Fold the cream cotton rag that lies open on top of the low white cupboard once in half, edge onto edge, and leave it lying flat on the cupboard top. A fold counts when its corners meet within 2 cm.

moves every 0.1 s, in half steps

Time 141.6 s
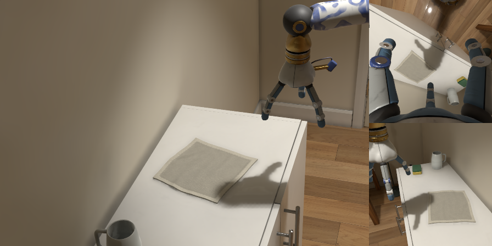C535 R550720578499600501467500405142t500418647i571541647m429541647e631655570

Rt500501500i499499500m501499500
Rt500502500i495497501m505497501
Rt500520506i481489506m519489506
Rt500528507i481489505m519489505
Rt500528506i481489504m517490504
Rt500529502i481489502m511494501
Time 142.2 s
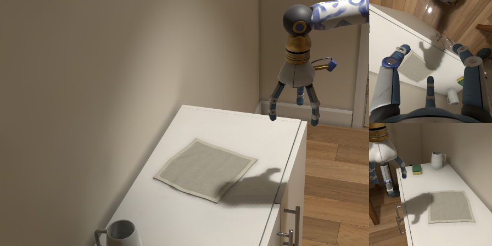C535 R550720578499600501467500405095t500448654i549528652m450529652e631655570

Rt500528499i481489500m508496499
Rt500528497i481489499m506497499
Rt500528493i482490497m506497498
Rt500521493i484491497m506496498
Rt500512496i486492498m506496498
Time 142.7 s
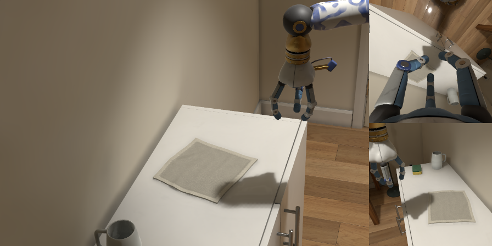C535 R550720578499600501467500405042t500488648i524514651m460524650e631655570

Ri487493498m506496498
Ri488493497m506497497
Ri490494497
R490506499500504500500
R476516499500512500500i497498499
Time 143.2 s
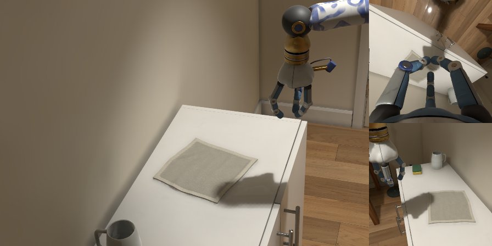C535 R549720578499600501466500406021t500492647i508505647m467519647e630655570

R460530498500518500500
R446540499500524500500
R438548498500530500500
R434556498500534502500
R436560496500534502500
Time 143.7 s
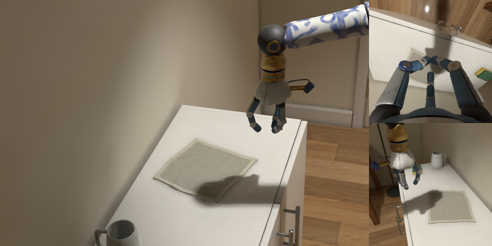C535 R533733577500600500443500418021t500492647i508504647m467519647e616662571

R438562496500534502500
R442564497502534502500
R446568497502534502500
R450570497500532502500
R452574499500532502500
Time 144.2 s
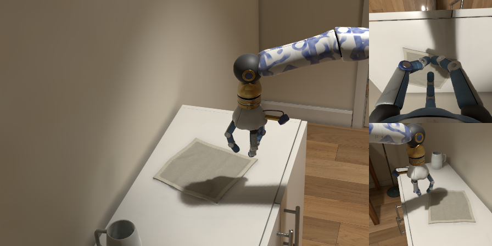C535 R518750577500600501421500439021t500492647i508504647m467519647e600675571

R462570500500530502500
R470562498500526502500
R480548499500522502500
R486536499500516502500
R492522500500510502500
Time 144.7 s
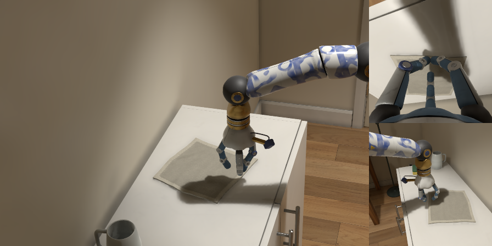C535 R512763576499600501410500456021t500492647i508504647m467519647e592684570

hold
hold
hold
hold
R504528502
R508554502
